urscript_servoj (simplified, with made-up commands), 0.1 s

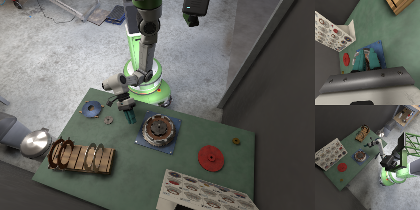R joints 94 2 -41 126 -135 93 11, 723 -189 136, 78 12 -61, -41 -65 -65, 16. Torso joints 455. Base. Camera 1136 -158 970, -49 13 -86, 24 97 1
servoj([1.6371, 0.0399, -0.7242, 2.2007, -2.3536, 1.6306, 0.1997])
rq_move(212)
set_torso([0.455])
set_base([0.000, 0.000, 0.0000])

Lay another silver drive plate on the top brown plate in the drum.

servoj([1.5646, 0.2939, -0.7509, 2.1018, -2.3580, 1.6450, 0.2467])
set_base([0.000, 0.000, -0.0001])
